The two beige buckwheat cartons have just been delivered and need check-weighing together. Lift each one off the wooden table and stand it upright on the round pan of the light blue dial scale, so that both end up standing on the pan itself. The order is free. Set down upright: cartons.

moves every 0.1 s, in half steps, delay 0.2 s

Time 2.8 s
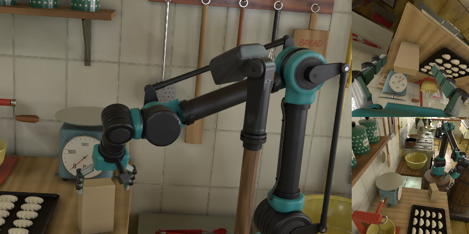C515 R459642561483588544407500464116

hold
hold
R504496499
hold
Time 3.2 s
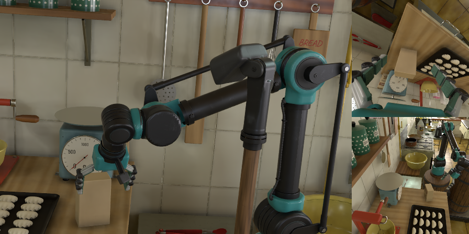C515 R459642561483588544407500464116

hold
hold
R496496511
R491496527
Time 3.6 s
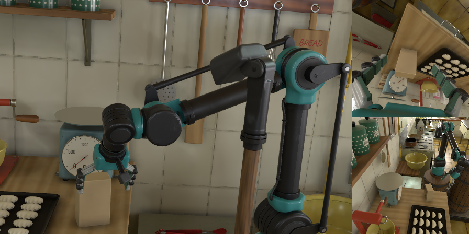C515 R460642561483588544407500464116

R483496550
R475498571502500500500
R471504582
R468514586
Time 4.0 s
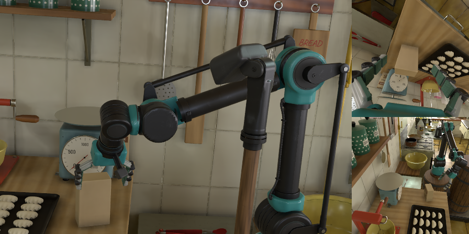C515 R456642571483588544407500464116

R471536578
R476554565
R483556546
R490548531502500500467
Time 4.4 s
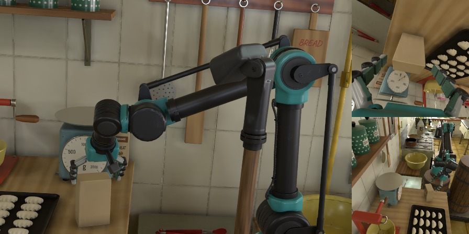C515 R449650588483588545407500464116

R494536519
R496522511
R499508504
R502500500
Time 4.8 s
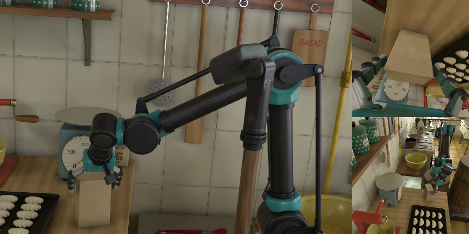C515 R447658593483588545407500464115

R502498500500500502460
R502498500500500502490
R500498500500500502490
R502498500500500502490
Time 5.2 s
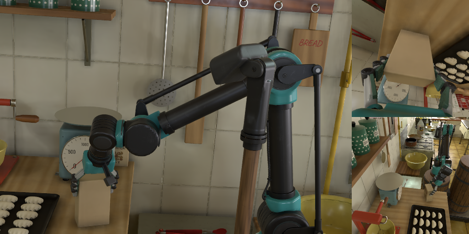C515 R447659594483588545407500464095

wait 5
R500486500
R500468502
R501438508
R499412514502504500500
R496402524502508500500
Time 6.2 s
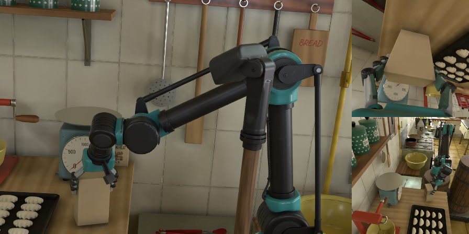C515 R447655594483588545407500464095

R492402533502512500500
R488406543502512500500
R487408550502512500500
R486410554502512500500
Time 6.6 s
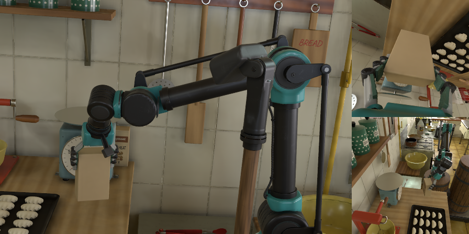C515 R445637599486588546405500470095

R485414558502512500500
R485416560502512502500
R484418562502514502500
R484422564502514500500
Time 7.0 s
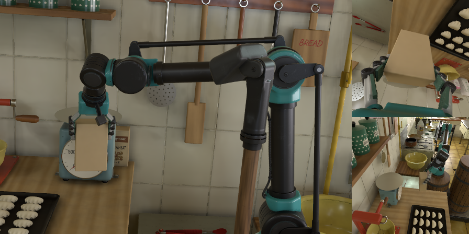C515 R441617613491588547402500480095

R484424566504512501500
R484428564504512501500
R485434558502510500500
R490452545502508500500
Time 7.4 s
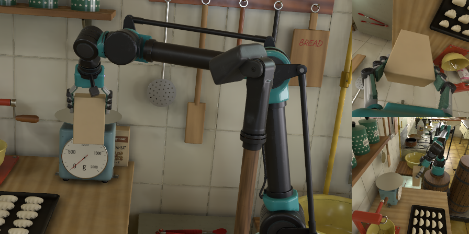C515 R438603626495588547401500489095

R495468528
R498482510
hold
hold
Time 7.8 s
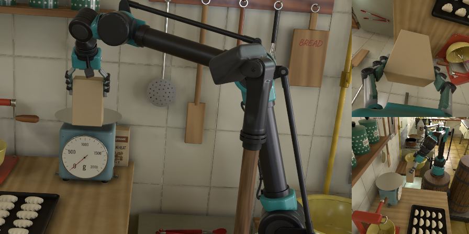C515 R435593637498588548400500495095

hold
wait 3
R505492497
hold
hold
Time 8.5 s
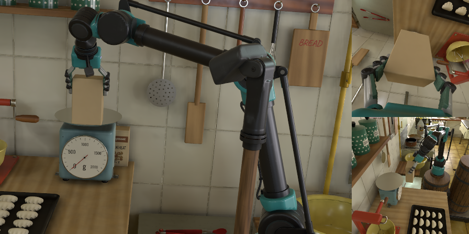C515 R435593637498588548400500495095

hold
R498492512
R492494531
R483496560
R476496583
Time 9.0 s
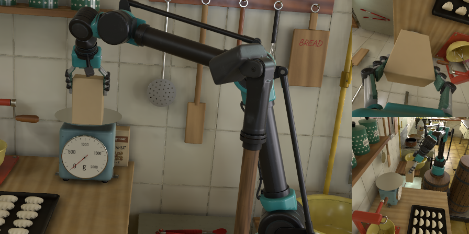C515 R434593639498588548400500495095

R474496597
R473496601
R471496602
R471498602
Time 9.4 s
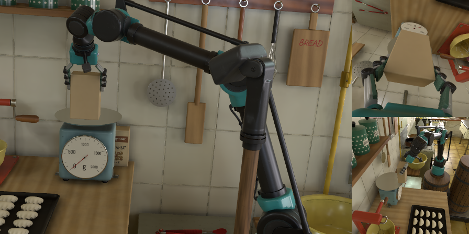C515 R429593655498588548400500495095

R474504597
R478510587
R485518556
R494524523
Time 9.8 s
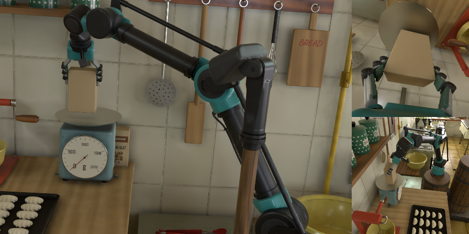C515 R422595677498588548400500495095

R499520504
R502518498500502500521
hold
hold
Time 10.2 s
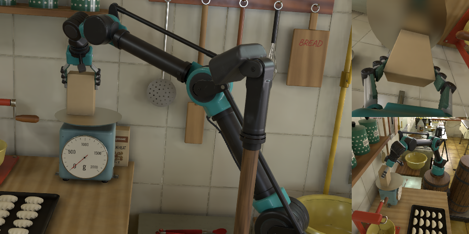C515 R420601686498587548400500495095

hold
hold
hold
R502498498
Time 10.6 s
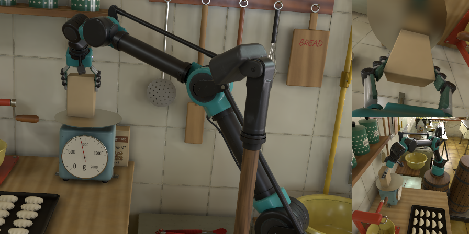C515 R420602686498588548400500495096

R502498498
hold
hold
R503498486
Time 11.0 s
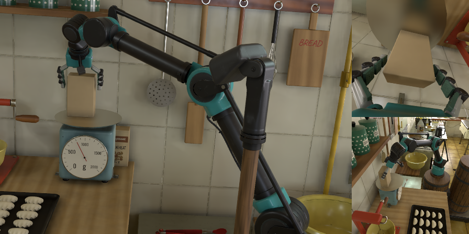C515 R420603686498588548400500495116

R504502470
R506508446
R509512428
R523512429
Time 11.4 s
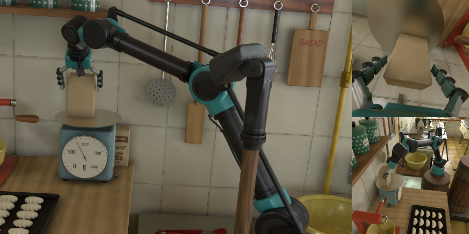C515 R420604681498588548400500495116

R541514443500500500500
R566518461
R587520480498500500491
R600520498
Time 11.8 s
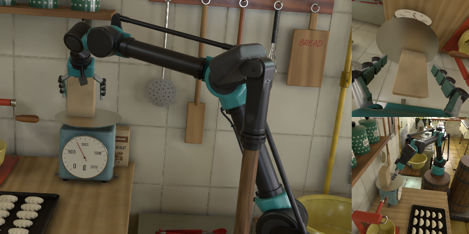C515 R427607668498587549400500495116

R601520513498502500500
R592516531
R579512547
R560510562
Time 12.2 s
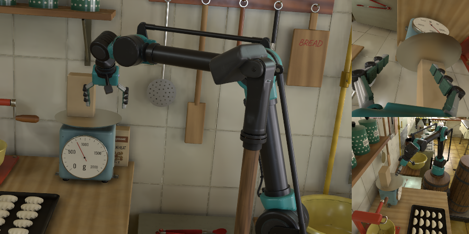C515 R448613669497587548400500496107

R543508575
R524508588
R508508597502502500500
R494508601
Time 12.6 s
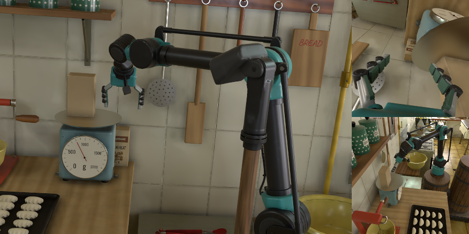C515 R459616686498588548400500496107

R484512599500502500500
R477522591498500500500
R474532585496500499500
R479544567490500500500
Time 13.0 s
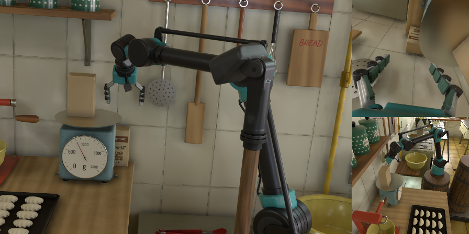C515 R457619706498588547400500497107

R485556548484500499500
R491560527478500500500
R496558511476500500500
R502540502482500501500
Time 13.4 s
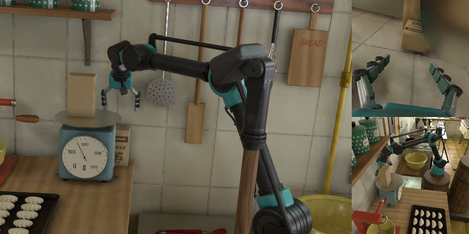C515 R452630719499592538400500497107

R500520498488500500500
R501506496494500501500
hold
hold
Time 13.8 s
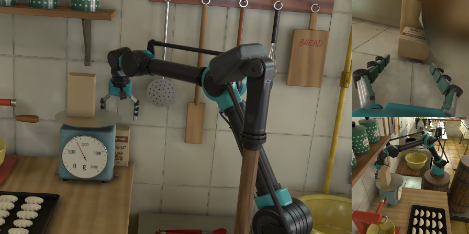C515 R452639720499597526400500497107

hold
R502506502498500500500
R499516504
R497530504496500499500
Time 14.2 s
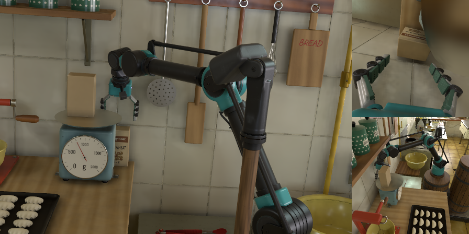C515 R452639720499597526400500497107

R498538502494500499500
R498538500492500501500
R499532492492500501500
R503526486490500500500
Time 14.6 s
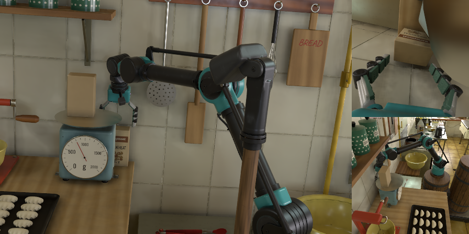C515 R451647721500597522400500497107

R501518482488500500500
R502508488
R501500494496500499500
hold
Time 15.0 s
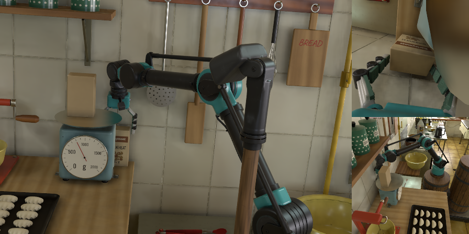C515 R451652719500599515400500497107

R502496498500500500460
R502496498500500500460
R502496498500500500460
R502496498500500502460
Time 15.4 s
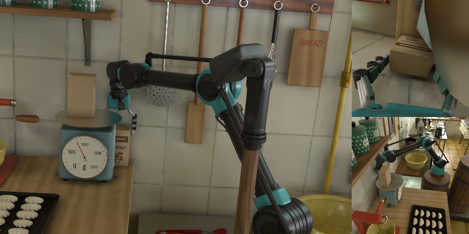C515 R451653718500599514400500497107

R502496498500500502460
R502496498500500500490
R502496498500500500490
R502496498500500502490
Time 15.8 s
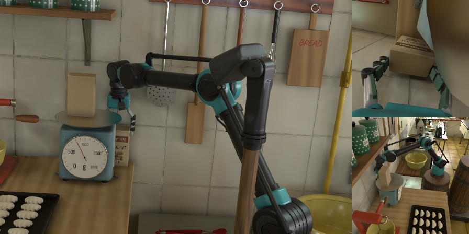C515 R451653718500599514400500497095

hold
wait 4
R505488497
R509482498500502502500
R515472495500510500500
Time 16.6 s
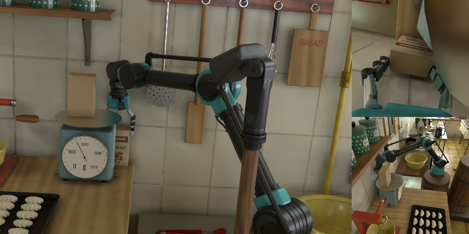C515 R451653718500599514400500497095

R524466492500516500500
R533458486500524500500
R542452483500528500500
R549442479500528500500
